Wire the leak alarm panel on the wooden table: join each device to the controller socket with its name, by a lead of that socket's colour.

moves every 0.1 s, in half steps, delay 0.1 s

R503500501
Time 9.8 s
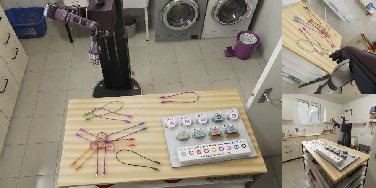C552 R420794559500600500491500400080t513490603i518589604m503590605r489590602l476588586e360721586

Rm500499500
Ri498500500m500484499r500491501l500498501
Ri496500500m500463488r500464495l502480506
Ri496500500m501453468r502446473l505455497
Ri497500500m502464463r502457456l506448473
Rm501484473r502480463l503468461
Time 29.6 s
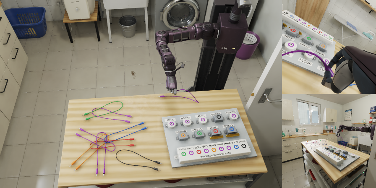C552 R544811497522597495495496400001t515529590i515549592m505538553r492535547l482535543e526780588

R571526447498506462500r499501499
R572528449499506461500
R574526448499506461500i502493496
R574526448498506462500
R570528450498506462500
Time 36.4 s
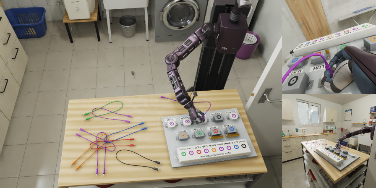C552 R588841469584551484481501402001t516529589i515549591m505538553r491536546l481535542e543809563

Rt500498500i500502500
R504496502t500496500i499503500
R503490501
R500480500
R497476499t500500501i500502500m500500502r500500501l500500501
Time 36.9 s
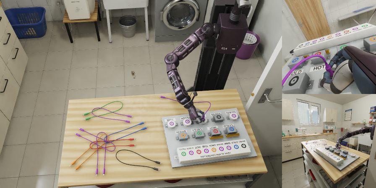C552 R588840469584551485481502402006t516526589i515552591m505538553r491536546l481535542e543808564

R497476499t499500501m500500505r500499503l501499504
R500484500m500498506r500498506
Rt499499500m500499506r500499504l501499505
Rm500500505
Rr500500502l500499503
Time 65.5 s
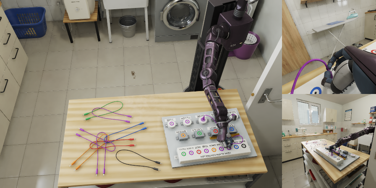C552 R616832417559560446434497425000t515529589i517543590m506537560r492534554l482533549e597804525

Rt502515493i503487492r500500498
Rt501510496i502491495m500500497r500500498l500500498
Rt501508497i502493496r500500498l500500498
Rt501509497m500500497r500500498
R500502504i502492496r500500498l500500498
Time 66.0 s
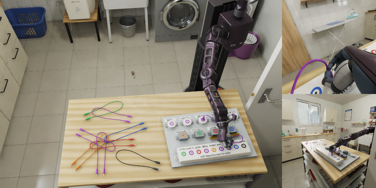C552 R616832417559559446434497425000t515529590i516542591m506537556r492534550l482533545e597804525

R500508504m500500498r500501498l500501498
R500512504t501510496i502491495m500501498
R501518502t501512494i502489493
R501522502t502514493i503488491r499501499l500501499
R501524502t501515492i503486490
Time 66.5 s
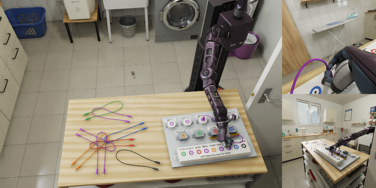C552 R616833417559559445434496425000t515530589i516543591m506538553r492535548l482534543e597804525

R501524502t501516492i503485489
Rt502518491i504484488r500501499
R500522500
hold
hold
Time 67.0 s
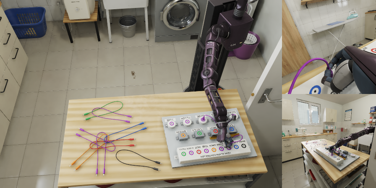C552 R616833417560559445434496425000t516531588i516542590m506538553r492536547l482535543e598804525

hold
R503526501
R503530501
hold
R502530499
hold
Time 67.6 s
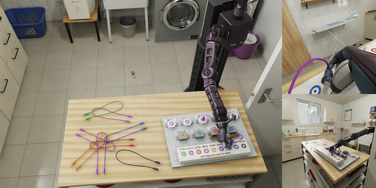C552 R616834417559559445434496425000t516531588i516542590m506538553r492536547l482535542e599804525

hold
hold
R499506503t501515494i503487492m500500501r500500501l500500501
R499494503t500506498i501497498m500498503r500499503l500500502
R501492502t499495502i499510501m500500505r500498507l501498506
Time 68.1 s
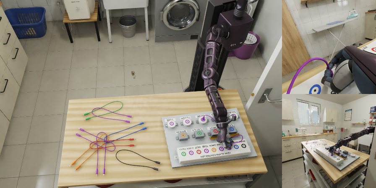C552 R616834417559559446434496425000t516530589i516542590m506538553r492536547l482535543e599804525

R499492503t499491503i498514501m500500505r500499504l500498504
R495492508t499491502i498515501m500500505l500499502
R490492513t499494500i499507500m499500505r500500502l500500501e470502509
R479488523t499499499i499502500e451504516
R469482530499500498500
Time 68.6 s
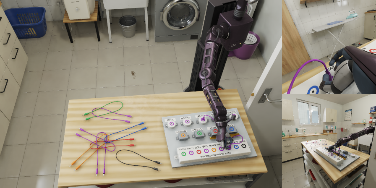C552 R614833418559560446434496425013t515521591i515558591m505537561r492534553l482533548e595804526

R465474535m500500501r500500502l500500501
R467464534i500499500l500500501
R477446528l500500501
R484432519
R491420512l501500501
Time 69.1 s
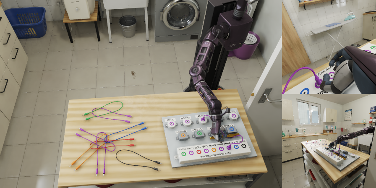C552 R607824425559559445434497425012t514522590i514557591m505537562r492534555l482533549e581805532

R497418507
R500432504
R502454503
R501476502
hold
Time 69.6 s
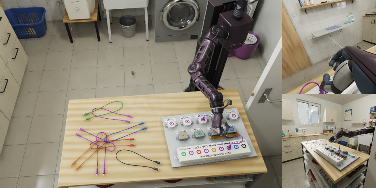C552 R606809426559559445434497425012t514522590i514557591m505537562r492534556l482533550e577799532

hold
R502498503
hold
B500498500
B498493500
B496485500
B494477500
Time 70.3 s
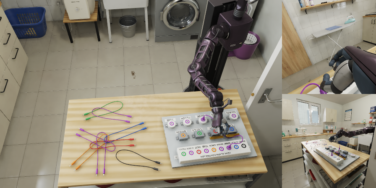C552 R605808425559559445434497425012t514522590i514557591m505537562r492534556l482533550e576798531

B492470500
B490463500
B488457500
B487452500
B486447500
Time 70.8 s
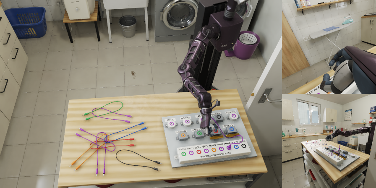C552 R587808424559559445434497425012t514522590i514557591m505537562r492534556l482533550e558798530

B485444500
B484442500
B484440499
B484439499
B484440500
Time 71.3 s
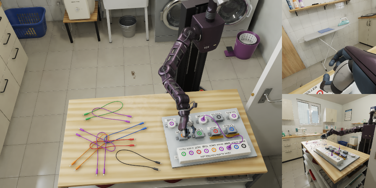C552 R556808422559559445434497425012t514522590i514557591m505537562r492534556l482533550e527798527

B484442500
B485444500
B487449500
B488455500
B489460500
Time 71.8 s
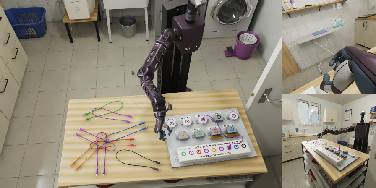C552 R523808419559559445434497425012t514522590i514557591m505537562r492534556l482533550e496798525

B491466500
B493472500
B494480500
B496488500
hold
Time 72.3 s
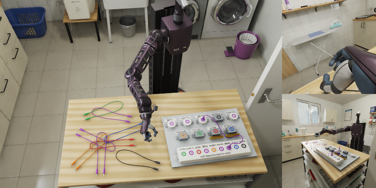C552 R506808418559559445434497425012t514522590i514557591m505537562r492534556l482533550e478798524

hold
hold
hold
hold
hold
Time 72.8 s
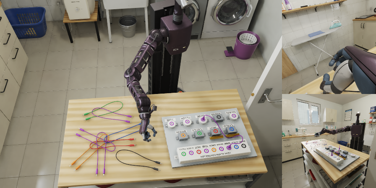C552 R506808418559559445434497425012t514522590i514557591m505537562r492534556l482533550e477798524

hold
hold
R497498514
R490496525501498502500
R481496545500492504500
R476496560501486506500
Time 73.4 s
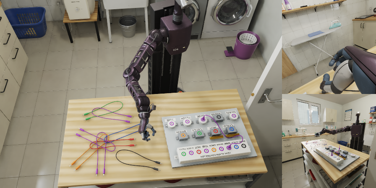C552 R504808420559559446434497425012t514522590i514557591m505537562r492534556l482533550e475798525

R469496575502478511500
R464496583503470512500
R463496589505466516500
R465496587505464516500
R465498587503462517500
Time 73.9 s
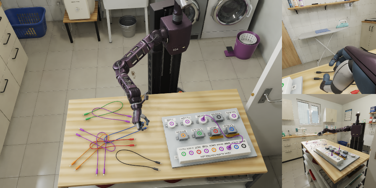C552 R496808437563566459450493414012t514522590i514557591m505537562r492534556l482533550e457794539

R463498586503462517500
R464502583503462517500
R467508576505462516500
R474522561505462516500
R481540545504462518500
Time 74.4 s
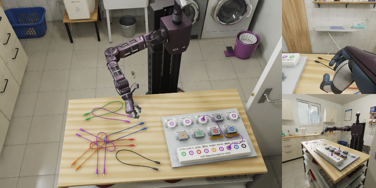C552 R487809459562576480480491402012t514522590i514557591m505537562r492534556l482533550e445781554

R490562525504462518500
R495578510503462517500
R501588502505462516500
R502592499503464517500
R503592498503466517500
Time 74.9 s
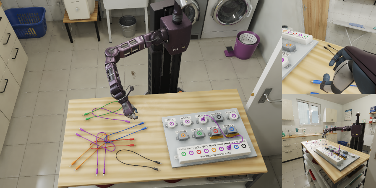C552 R484825465554584502513494401012t514522590i514557591m505537562r492534556l482533550e446784553

R503588498503468517500e534550463
R503576498503474512500
R503560498502482511500
R503542501501490506500
R501524502
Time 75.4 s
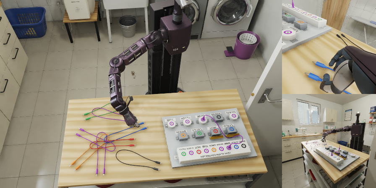C552 R484845465542589516537499407012t514522590i514557591m505537562r492534556l482533550e453796544

R499510503
R501502502
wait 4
R503500501
hold
hold
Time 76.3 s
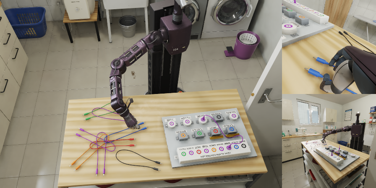C552 R484849465541590517539500408012t514522590i514557591m505537562r492534556l482533550e455798543

hold
R510502508500498500500
R517506516t501503499i501497499m500500499r500500499
R524512523t500501500i500499500m501500500r500499500
R525516525498498501500t501504499i501496499m500500499r500500499l500500499
R518520517t500499500i500500501m500500501r500500501l500499500
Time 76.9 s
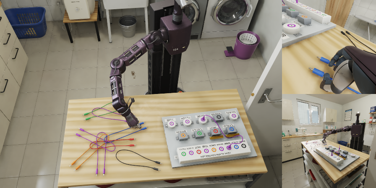C552 R487850467540590517540500408009t514524590i515555591m505537562r492534555l482533550e453798545

R510522508t500503499i500496499m500500499r500500499
R506518501t500499501i500501501m500500501r500500501l500500501
R503514498i500501500
R503508498
R503504498
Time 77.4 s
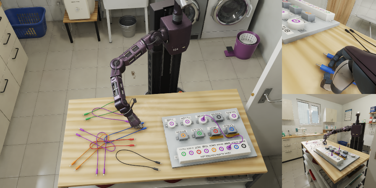C552 R489855469540590517540500409008t515525590i515554591m505537562r492534556l482533550e453799546

hold
hold
hold
hold
Rt499505500i500496500
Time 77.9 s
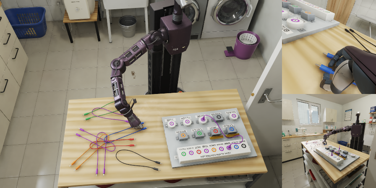C552 R489855469540590517540500408009t515524590i515555591m505537563r492534556l482533550e454800545

hold
Ri500496500
Ri500496500
Ri501496500
Rt500497500i500499500
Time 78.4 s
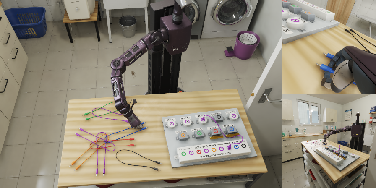C552 R489855469540590517540500408003t515528590i515550592m505537563r492534556l482533550e454800545

Rt500502498i501497498m500500499r500500498l500500499
Rt500507496i501493495m500500497l500500498
Rt501510495i502491495r500500497
Rt500507497i501493497m500500497l501500498
Rt500505499i500496499m500500497r500500498l501500498
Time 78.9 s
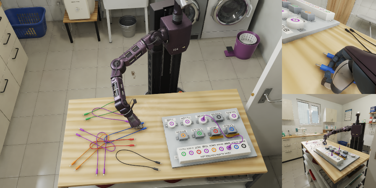C552 R489856469540590517540500408001t515529589i516548590m505537560r492534553l482533549e454800545

Rt500503500i500497500r500500498
Rt501505499i501496499m500500497r500500498l500500498
Rt501506498i501494498r500500498l500500498
Rt501507497i501493496m500500497r500500498
R501500502t501510496i502490495r500500498l500500498
R500490500t502514493i503487492m500500498r500501498
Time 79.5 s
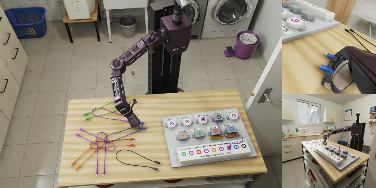C552 R489855468540590517540500408001t515529589i516548591m505537556r492534550l482533545e454800545

R498476501501500502500t502515492m500501498l500501498
R496454498499500503500t502512494i500489494r500501498
R495434496499500506500t501507497i501494497
R492414495498498508500r499501499l500501499
R492402495499498510500
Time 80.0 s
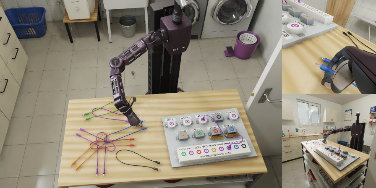C552 R488848468538591517540500409001t515529590i515548591m505538553r492535548l482534543e452796546

R491396494500498512500i501493497
R491396494498498513500r500501500
R491408494497498511500
R492420495499498510500
R496442498500498507500
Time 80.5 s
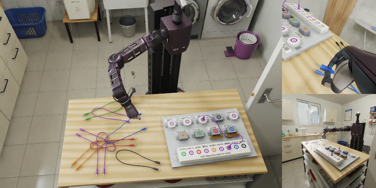C552 R485824466529594517542503409001t515529590i515548592m505538553r491536547l482535542e451789545

R499460498500498504500
R500480500
R501492502
hold
hold
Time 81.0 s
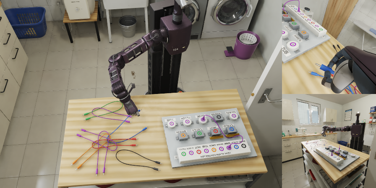C552 R484815465525595517543505410001t515529590i515548592m505538553r491536547l482535542e453787543

hold
hold
R504500502
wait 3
B500498500
B500490500
B500479500
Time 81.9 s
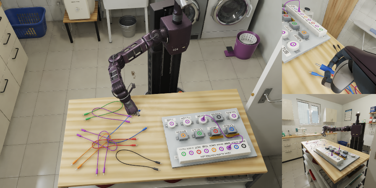C552 R484815465525595517543505410001t515529590i515548592m505538553r491536547l482535542e452787543

B499468500
B499459500
B499453500
B499449500
B499447500
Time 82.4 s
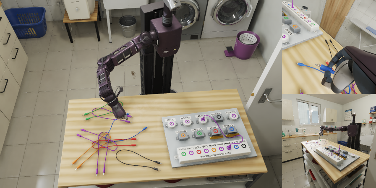C552 R464816459526595517543505410001t515529590i515548592m505538553r491536547l482535542e436787537

B499448499
B499451499
B499457500
B500465500
B500474500
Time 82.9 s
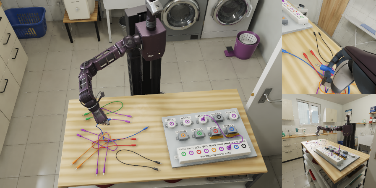C552 R439816451526595517543505410001t515529590i515548592m505538553r491536547l482535542e410787529

R506498501 B500485500
hold
hold
hold
hold
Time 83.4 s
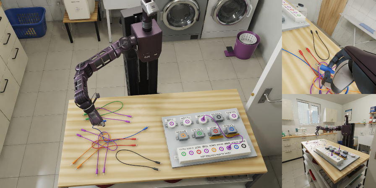C552 R435815449525595517543505410001t515529590i515548592m505538553r491536547l482535542e403787526

hold
hold
hold
hold
R503488501498500501500t502507497
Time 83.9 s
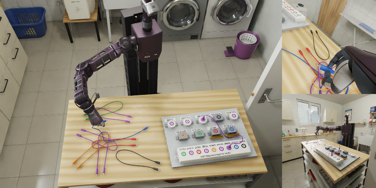C552 R435816449525595517543505410001t515529590i515548592m505538553r491536547l482535542e404787526

R500474500496500505500
R502454499493500507500
R503436498492500510500e501474494
R505416497488498512500e504464491
R503404498486498516500e506460487
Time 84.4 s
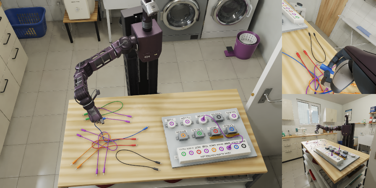C552 R435806448520597513543503410001t516529590i515548592m505538553r491536547l482535542e404785526

R505400497484498517500
R504400495486498516500
R504398495484498517500e507424500
R502394496483500518500t501508497i502492495e508416505
R503390498480502517500t501509496i502490494e512422504
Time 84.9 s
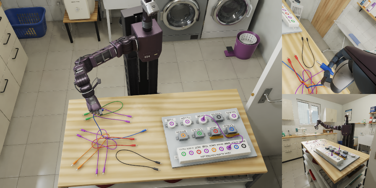C552 R435782446507600500544497410001t516529590i515548592m505538553r491536547l482535542e406772523

R506390499480502517500i502491494e517430504
R508394498478502518500t500507497i501493496e518436506
R508396498477504519500t501508496i502491495e519442505
R508396498475504517500t501510495i502490494e522440505
R508394498475504517500t501512494i502488492e523436511
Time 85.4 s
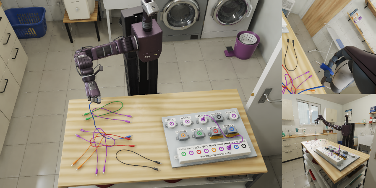C552 R435756445491598482543488411001t516529590i517548591m505538553r491536547l482535542e410755524

R508396498474504518500t501513493i499487491e525432518
R508396498474504518500t503515492i498486490e530438514
R509396499475504517500t503516492e535446507
R508398498475504517500e539452502
R510398496475502520500e542454503
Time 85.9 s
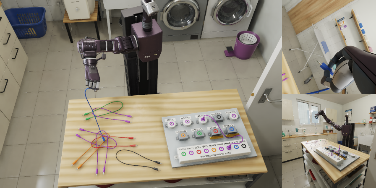C552 R436730443477590463543476413000t517530590i515548591m505538553r491536547l482535542e417739526

R510400496475502520500e545454501
R510398496475504517500e549454500
R508400498475504517500e552458501
R509410499479504515500e555462502
R509426499481502512500
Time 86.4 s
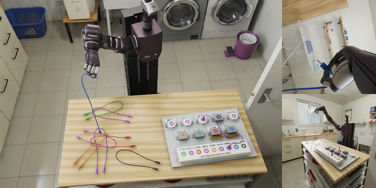C552 R437705441463576447546465418000t517530590i515548591m505538553r491536547l482535542e429727527

R507446500486502508500
R503466501491500505500
R501482502
Rt500514492i503486491
Rt499509496i502490495r500500499
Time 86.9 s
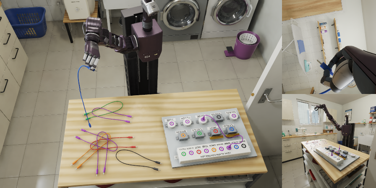C552 R438695440459570441547461421000t517530590i515548591m505538553r491536547l482535542e438722527

R504498502t499506497i502493496
Ri501493496
hold
hold
hold
